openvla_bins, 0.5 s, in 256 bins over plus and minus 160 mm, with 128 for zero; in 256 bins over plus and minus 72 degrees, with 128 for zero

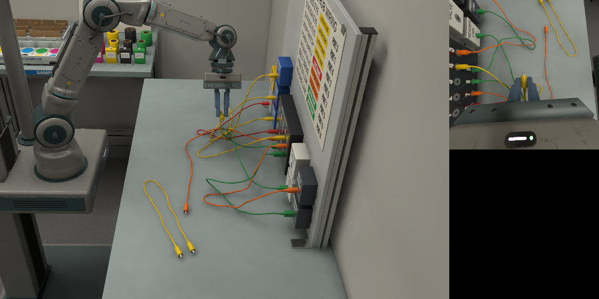R -8 -110 1489, -1 99 14, -100 1 -10, 13. Base. Camera 968, 4 -81 -59

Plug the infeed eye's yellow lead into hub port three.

157 134 131 131 76 90 0 128 128 128
